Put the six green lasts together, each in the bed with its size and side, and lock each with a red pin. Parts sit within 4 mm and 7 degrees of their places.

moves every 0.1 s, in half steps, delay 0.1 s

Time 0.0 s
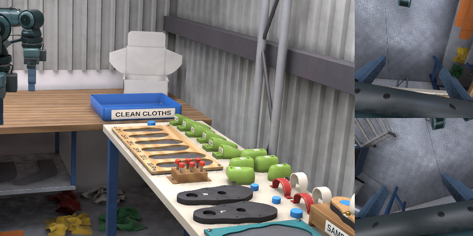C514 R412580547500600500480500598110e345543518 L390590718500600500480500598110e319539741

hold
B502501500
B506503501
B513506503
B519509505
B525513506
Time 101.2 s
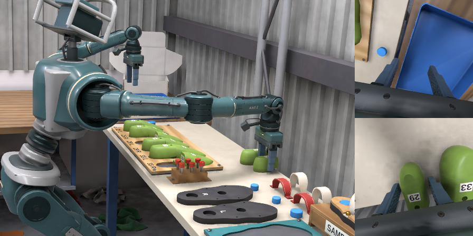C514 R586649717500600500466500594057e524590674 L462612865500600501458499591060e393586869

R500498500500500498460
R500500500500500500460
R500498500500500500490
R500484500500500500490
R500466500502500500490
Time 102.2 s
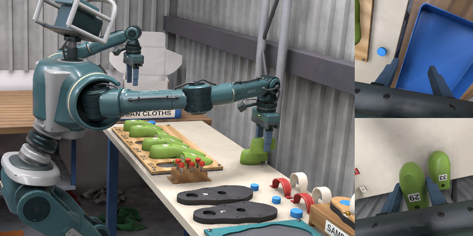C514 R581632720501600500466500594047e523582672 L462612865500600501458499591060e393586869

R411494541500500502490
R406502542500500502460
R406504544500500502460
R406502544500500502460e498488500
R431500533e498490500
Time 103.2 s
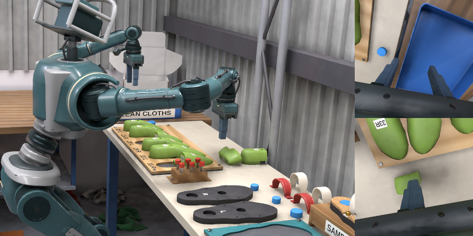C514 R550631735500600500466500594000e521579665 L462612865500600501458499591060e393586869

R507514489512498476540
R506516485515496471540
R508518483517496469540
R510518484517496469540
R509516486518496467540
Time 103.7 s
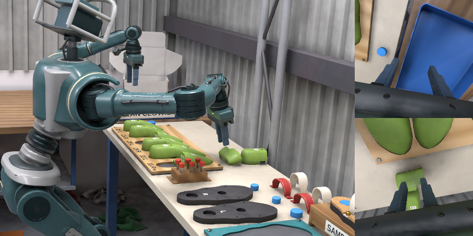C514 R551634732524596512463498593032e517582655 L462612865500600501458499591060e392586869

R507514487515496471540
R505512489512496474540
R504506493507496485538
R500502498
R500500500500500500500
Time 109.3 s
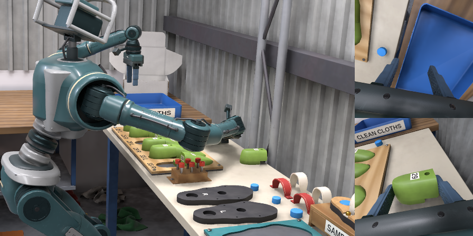C514 R543645789469545584594500535079e523613678 L462612865500600501458499591060e392586869

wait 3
R500500500500500500518
hold
hold
R500498498
hold
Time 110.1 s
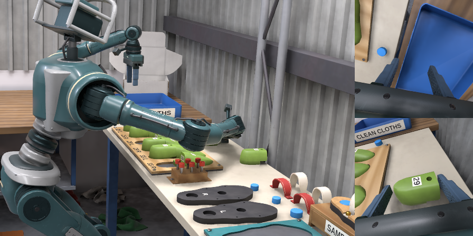C514 R543645789469545584594500535097e523612678 L462612865500600501458499591060e392586869

R505494489
R510486476
R516476458
R520470447
R516478456
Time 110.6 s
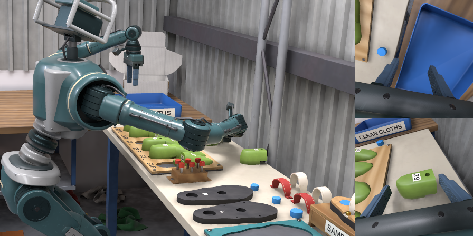C514 R545642784469545584594500535097e522611674 L462612865500600501458499591060e392586869

R506490483500500500500
R500498498
hold
R500500500500500500460
R500496502497498493500
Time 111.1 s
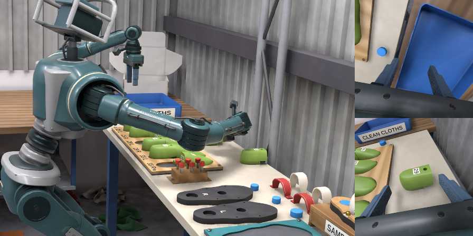C514 R547639778469545584594500534097e522610670 L462612865500600501458499591060e392586869

R499492504495494485500
R499490506493490478500
R498490508490486471500
R496488509486478462500
R495490511484472455500e511452531
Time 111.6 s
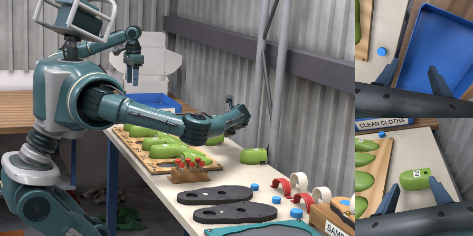C514 R547637779471554579590487542057e523605672 L462612865500600501458499591060e392586869

R497492512479464448500e510448539
R499492512476456443500
R497494514472448444500
R496494516468442443500
R497496514466438449500
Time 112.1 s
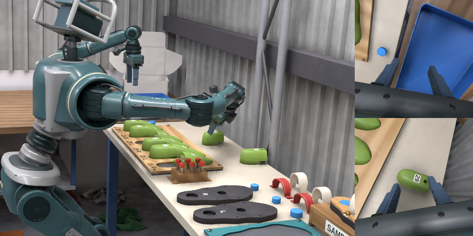C514 R546635782479581554554463576057e526593684 L462612865500600501458499591060e393586869

R497496512467438458500e488454579
R498498510467442466500
R498500510469448472500
R498504508473456482500
R499504506478466487500
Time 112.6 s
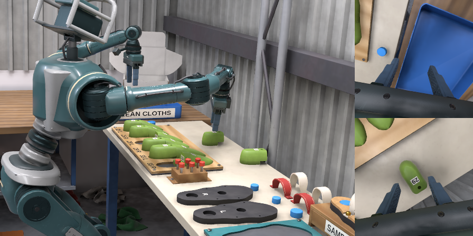C514 R546634786494598516490483598057e523582706 L462612865500600501458499591060e392586869

R499506504484472490500
R499510504487478493500
R499508504491486496500
hold
hold
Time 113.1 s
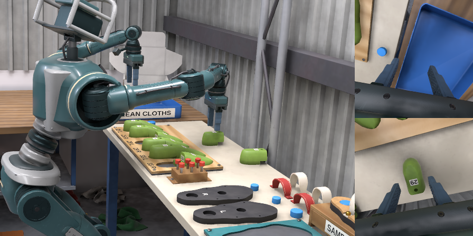C514 R546636787500600500465500594057e519581716 L462612865500600501458499591060e392586869

hold
R500524498
R502546498
R502554498
R502550500e501520496
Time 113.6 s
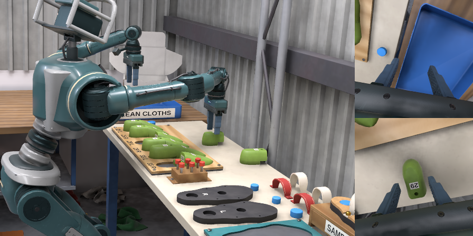C514 R546641787500600500465500594057e520584716 L462612865500600501458499591060e392586869

R500534500e500512498
R498520500e500506498
R500510500
hold
hold
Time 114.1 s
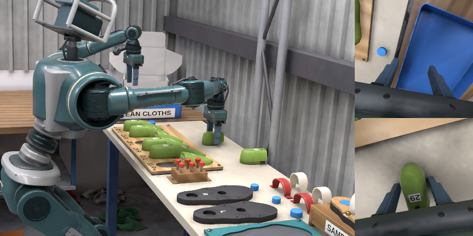C514 R546649787500600500465500594057e520587716 L462611865500600501458499591060e392586869

R500498500500502500460
R500498500500502500460
R500500500500500500460
R500500500500500500490
R500498500500500500490
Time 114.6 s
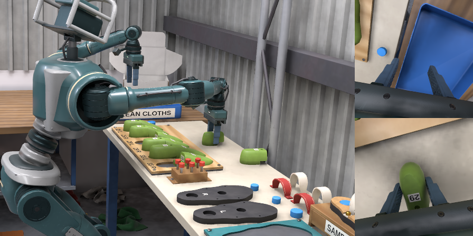C514 R546649787500600500466500594047e520587716 L462612865500600501458499591060e392586869

R500484500500500500490
R500462500
R496430499
R485414494
R452432485e505458470
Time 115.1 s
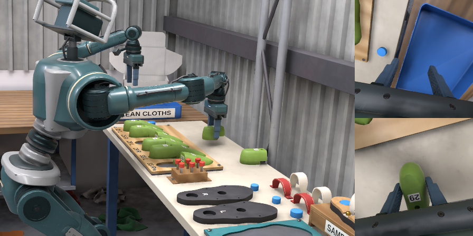C514 R546641787500600500466500594047e520583716 L462612865500600501458499591060e392586869

R419462475e509466451
R400484471e509474451
R394496470
R396502468500500502500
R394502470
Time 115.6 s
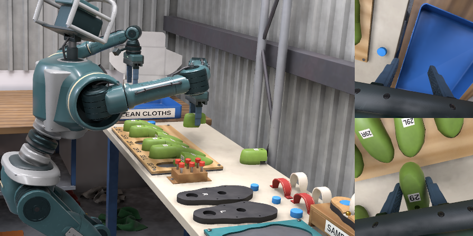C514 R524630781501600500466500594047e522575705 L462612865500600501458499591060e392586869

R394500470e499486487
R394500470e497484493
R392502469e495484503
R396506470e493486511
R417530477e496502518
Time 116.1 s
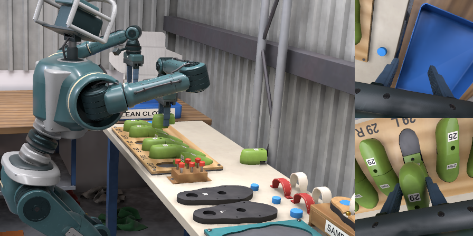C514 R495631773500600501466499594047e521571702 L462611865500600501458499591060e392586869

R440556484e499516522
R469558491
R489542495
R498522500
hold
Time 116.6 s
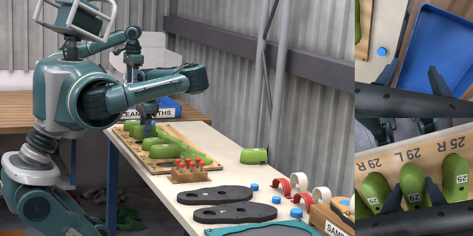C514 R481642769500600501466499594047e521574706 L462612865500600501458499591060e392586869

hold
hold
R507506504
R513514505
R511516505
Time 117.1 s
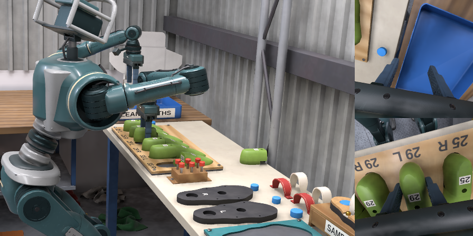C514 R482644769499600501466499594047e521575706 L462612865500600501458499591060e392586869

R506514501
R500510500
R500508500
R500504500
hold
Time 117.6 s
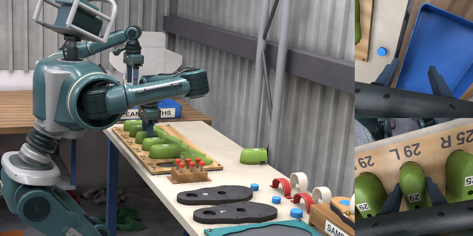C514 R483647770499600501466499594047e522577706 L462612865500600501458499591060e392586869

hold
R500500500500498500510
R500500500500498500508
hold
hold
R500492500
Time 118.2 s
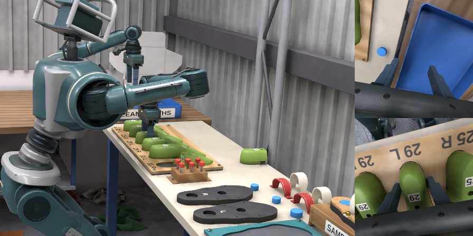C514 R483647770499600501465499594055e522577706 L462612865500600501458499591060e392586869

R500478500
R507456497
R518432494
R542432487500502500508
R574462474
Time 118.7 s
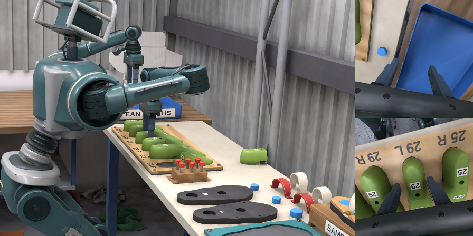C514 R485638769500600501465499594055e522573703 L462612865500600501458499591060e392586869

R598488467498502502500
R605498464498504502500e509510434
R604500466e506510440
R602500466500502498500e502510447
R602502466e500510453
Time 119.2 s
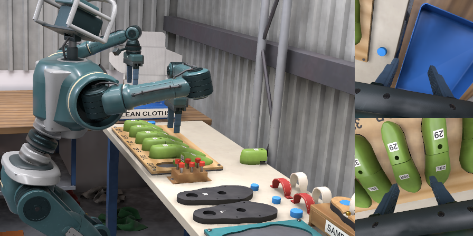C514 R510632760499600500467500594063e523574686 L462612865500600501458499591060e392586869

R602500466500502498500
R605500464
R605500464500502500500
R602500466500502500500
R602500468498504498500
